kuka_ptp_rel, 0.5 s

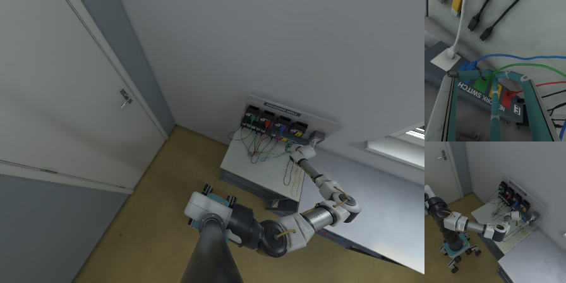R joints 78 53 -112 84 63 -29 -54, 724 -367 828, 50 12 -86, -24 97 0, 4, tips 0 -15 197, 1 4 199, -5 2 201. Torso joints 438. Base. Camera 38 15 1941, 38 18 -91, 41 -91 -1

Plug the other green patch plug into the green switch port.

PTP_REL {A1 -0.03, A2 -0.67, A3 0.05, A4 -1.07, A5 1.08, A6 0.10, A7 -0.94}
GRIP(88.8)
